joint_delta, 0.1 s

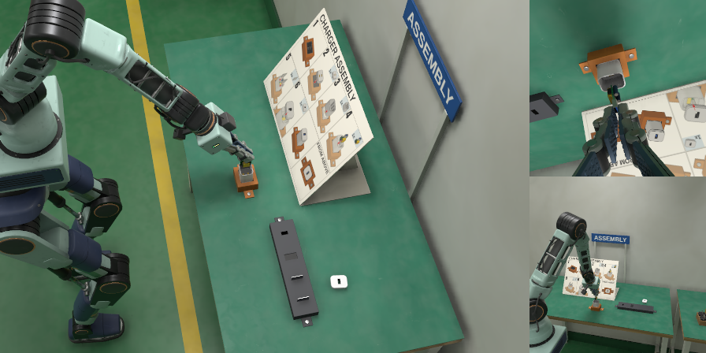R joints 48 29 34 130 36 -7 -59, 523 -106 130, 53 1 -85, -1 100 1, 4. Torso joints 381. Base. Camera 311 -1009 1508, 15 51 -85, 97 -22 4

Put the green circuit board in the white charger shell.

R499504499500498497500496 B500500500
